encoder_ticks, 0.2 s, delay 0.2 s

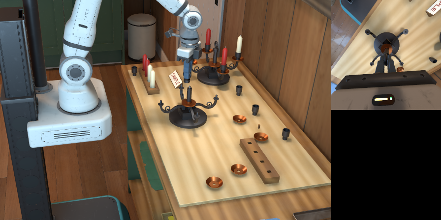R joints 6 10 122 0 49 -145, 465 -43 205, -1 0 -100, 65 76 0, 8. Torso joints 489. Base. Camera -6 -1535 998, 22 83 -52, 97 -24 3
2116,2161,3433,2046,2602,394,8,489,0,0,2048

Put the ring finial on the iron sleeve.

2115,2166,3439,2053,2588,361,0,489,0,0,2048
